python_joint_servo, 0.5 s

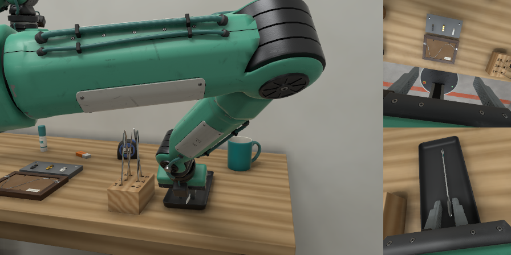R joints -62 108 28 115 -148 31 76, 571 -436 874, 64 4 -77, 7 -100 0, 22. L joints 108 15 -89 88 -73 96 -106, 567 -16 1159, 0 0 -100, 0 -100 0, 110. Torso joints 646. Camera -241 -628 1268, 94 21 -25, 22 -98 1
right.servo_j([-1.078, 1.889, 0.482, 2.014, -2.585, 0.538, 1.328])
right.gripper.move(0.022)
left.servo_j([1.876, 0.260, -1.550, 1.534, -1.279, 1.679, -1.848])
left.gripper.move(0.110)
torso.move(0.646)

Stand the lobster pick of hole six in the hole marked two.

right.servo_j([-0.684, 1.997, 0.293, 2.100, -2.068, 0.664, 1.035])
right.gripper.move(0.019)
left.servo_j([1.879, 0.260, -1.549, 1.532, -1.277, 1.682, -1.850])
torso.move(0.644)
